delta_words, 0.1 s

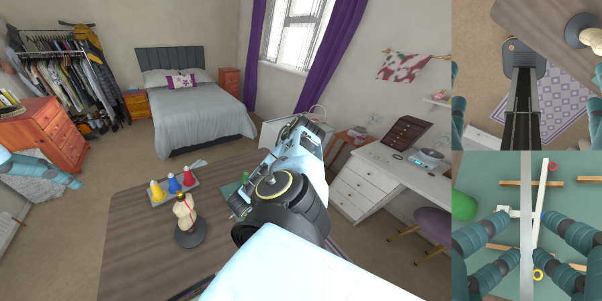R 146 642 404, 43 74 53, 55 25 -80, 26, tips 19 -21 131, 19 21 131, -19 11 129, -19 -12 129. L -324 225 127, 0 100 0, 50 0 87, 112, tips 19 66 131, 19 -66 131, -19 -66 131, -19 66 131. Base. Head -60 39. Camera 772, 1 64 77, 100 -1 0

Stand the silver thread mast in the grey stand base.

R left 63 up 21 away 23 tipaway 4 cw 4 tipleft 10 open 1i500500500m500485492r500516492 L right 0 B500500500 E500500
